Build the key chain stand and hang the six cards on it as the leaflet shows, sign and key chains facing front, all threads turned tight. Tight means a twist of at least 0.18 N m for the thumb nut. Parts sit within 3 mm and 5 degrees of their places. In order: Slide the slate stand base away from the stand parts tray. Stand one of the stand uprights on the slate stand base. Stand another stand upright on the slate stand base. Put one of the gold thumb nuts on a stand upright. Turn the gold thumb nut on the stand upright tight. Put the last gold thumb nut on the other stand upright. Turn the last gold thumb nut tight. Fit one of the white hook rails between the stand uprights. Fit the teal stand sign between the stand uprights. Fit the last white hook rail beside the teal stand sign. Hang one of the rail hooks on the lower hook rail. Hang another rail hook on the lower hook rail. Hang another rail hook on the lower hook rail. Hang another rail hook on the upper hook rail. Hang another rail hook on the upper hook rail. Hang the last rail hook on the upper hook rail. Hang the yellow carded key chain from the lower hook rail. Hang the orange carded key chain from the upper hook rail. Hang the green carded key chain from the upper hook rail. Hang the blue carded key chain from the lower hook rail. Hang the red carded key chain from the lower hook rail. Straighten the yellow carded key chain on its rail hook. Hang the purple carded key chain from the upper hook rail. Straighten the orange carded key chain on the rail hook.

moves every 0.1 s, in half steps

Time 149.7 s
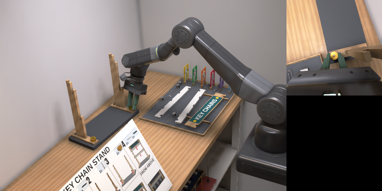C530 R466765674473593474430500572023e534656634

R499500498500572500500
R500500500500596500500
R500500500500604500500
R500500500500600500500
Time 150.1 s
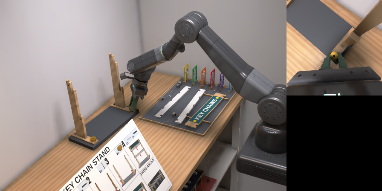C530 R466765674463593496491500600023e537648628

R500500500500592500500
R500500500500584500500
R501500502501578502500
R501500502501574502500
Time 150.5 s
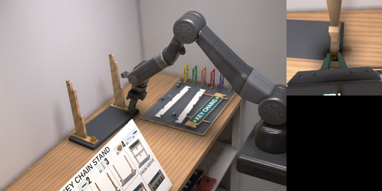C530 R466765674468593519550500587023e535645620

R501500502501572502500
R501500502500574500500
R501500502500578500500
R501500502500590500500
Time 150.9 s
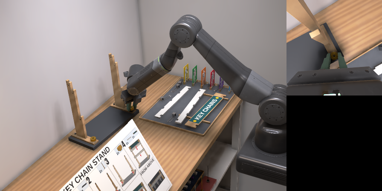C530 R466765674483593533588500547023e531646615

R502500503500600500500
R502500503501608502500
R504500502501608502500
R504500502501590502500
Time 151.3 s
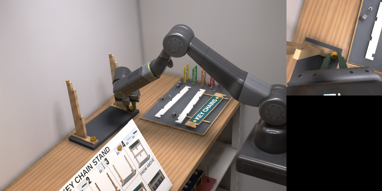C530 R467765674511593536596500472023e524654613

R504500502500564500510
R502500503500536500500
R502500503501514502500
hold
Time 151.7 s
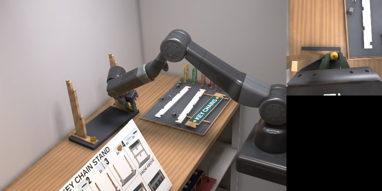C530 R467765674518593532587500451033e521660614

hold
R503498500
hold
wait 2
R503496500502478499500
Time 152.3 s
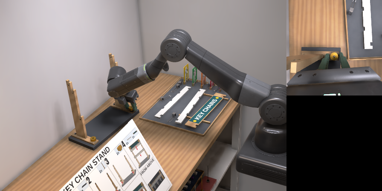C530 R467765674518593533587500452033e521660614

R501496502500450497500
R503496500499420498500
R500498500498400501500
R502498499498394501500
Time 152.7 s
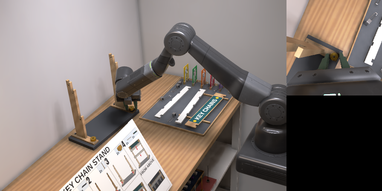C530 R467765674500593537600499503033e526652613

R502498499500394500500
R500498500500402500500
R500498500500412500500
R502498499500422500500
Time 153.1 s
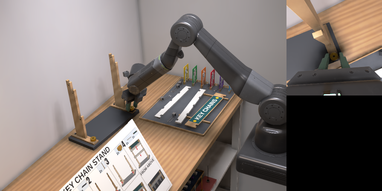C530 R466765674477593529578500562033e532646617

R502498499500428500500
R502498499500426500500
R500498497500422500500
R500498497500416500500
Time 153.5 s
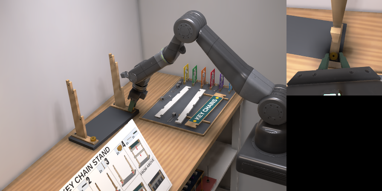C530 R467765674465593511528500596033e536645622

R500498497499408498500
R502498499499400498500
R503498498500394500500
R503498498498400501500
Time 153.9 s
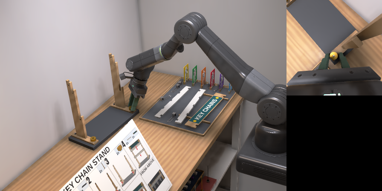C530 R466765674466593488468500595033e536650630

R502500496498420501500
R502500499500446500467
R502498499500472500500
R502498499500502500500
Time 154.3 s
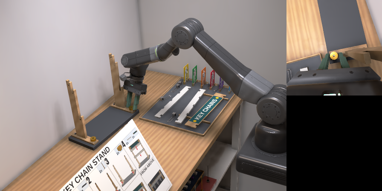C530 R467765674476593471424501565025e534657634

R502498499501532502500
R500498500501562502500
R500498500502590499500
R500498500502604499500
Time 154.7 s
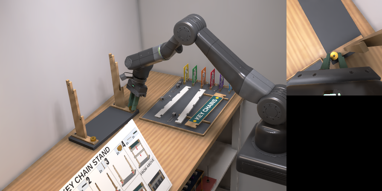C530 R467765674467593484457500590024e536651631

R500498500500602500500
R501498502498596501500
R501498502500588500500
R501498502500580500500
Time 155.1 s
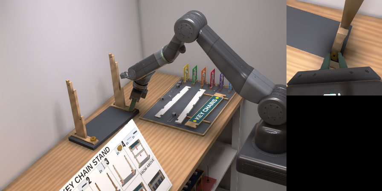C530 R467765674465593510527499596024e536645622

R501498502501574502500
R501498502500572503500
R501498502498576501500
R501498502498580501500
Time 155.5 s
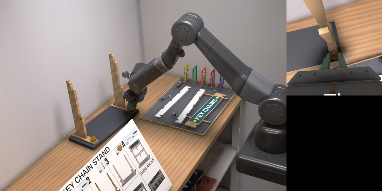C530 R467765674473593526568499573024e532645616

R502498503500590500500
R502498503500604500500
R504498502501602502500
R504498502501582502500
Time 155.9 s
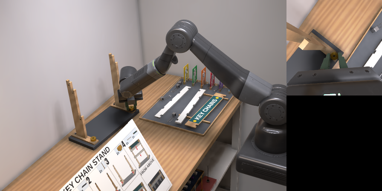C530 R467765674499593537600499506025e526651613

R504498499501554502500
R503498500500526500500
hold
hold
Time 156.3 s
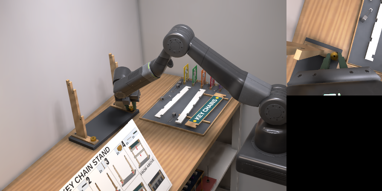C530 R467765674508593537598499482024e524655613

R503498500500518500500
R503498500500536500500
R504498499500542500500
R504498499500538500500
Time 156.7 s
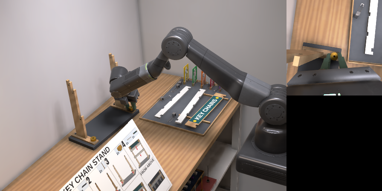C530 R467765674515593535593499462024e522658614

R503498500500524500500
hold
R503498500501506502500
hold
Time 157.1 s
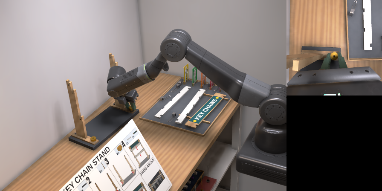C530 R467765674518593533589499454023e521659614

hold
R503498500500504500511
hold
hold
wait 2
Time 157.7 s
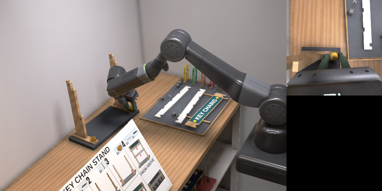C530 R467765674519593533588499453034e521660614

hold
hold
hold
R499486493
R500474490
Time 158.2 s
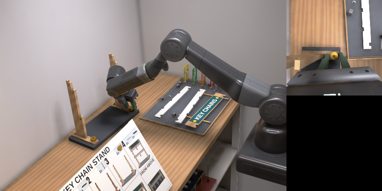C530 R467763674519593533588499452034e521659614

R514460489497500502500
R537460492491500507508
R568468500481502512500
R595486507476504514500
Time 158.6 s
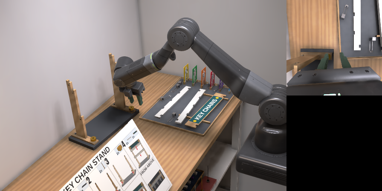C530 R476756673513596524587500451042e529649614

R608508514474504515500
R611522515474504515500
R610524523477506513500
R604522532480506510500
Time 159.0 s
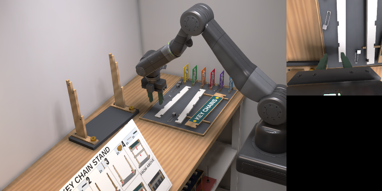C530 R499760677503600506585501448042e542639622

R586522535485504507500
R562522530490504503500
R534514517
hold
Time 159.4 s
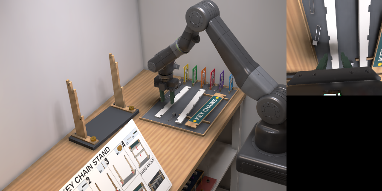C530 R510764682500600500584500446042e548638630

hold
hold
hold
hold
R500516497
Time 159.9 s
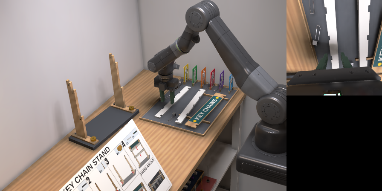C530 R510765682501600500584499446042e548638630

R500532497
R500538497
R499528498501500502500
R500516497
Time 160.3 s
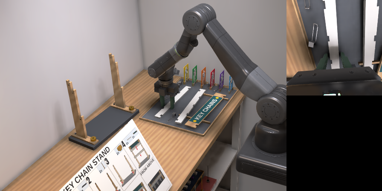C530 R510772682500600500584500446042e545642632

R502504499
hold
R502498499500500500460
R502498499500500500460
R502498499500500500460
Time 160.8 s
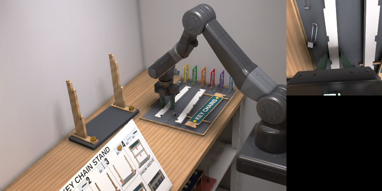C530 R510772682500600500584500446034e545643633

R502498499500500500466
hold
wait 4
R499490498
R499480498
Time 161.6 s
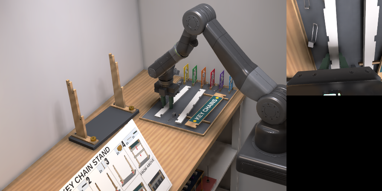C530 R510771682500600500584500446029e545642632

R493468495501500504500
R483460488503498510500
R459462477508496519500
R434468465512494531500
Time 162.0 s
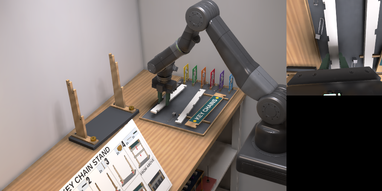C530 R504764679490599504585511448029e548637628

R417470453517492540500
R411468448521494547500
R412462447524496550500
R419456449525498549500
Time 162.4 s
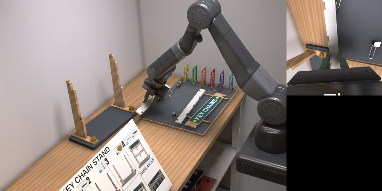C530 R487758670462591516579541455029e548631618

R425454452526500546500
R426456454525502544500
R425460452523502543500
R419460452525500544500
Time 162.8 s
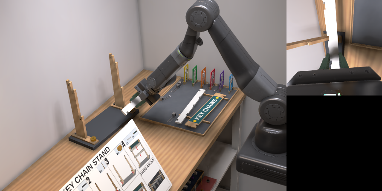C530 R469748659433567533558574466029e546629609

R409458449526500546500
R402456447527502547500
R397454443528506549500
R395456440531508549500
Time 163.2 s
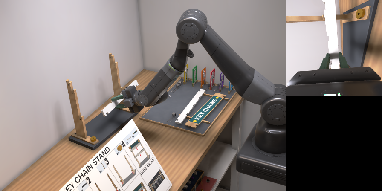C530 R447739648417533545528594482029e535636599

R409460439531512547500
R428466444528516539500
R444476465519514528500
R456486489514508517500
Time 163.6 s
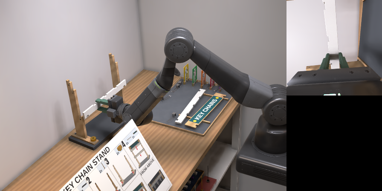C530 R432734638417503556502600498029e523648589

R469492506506504508500
R480496510
R492496509
hold
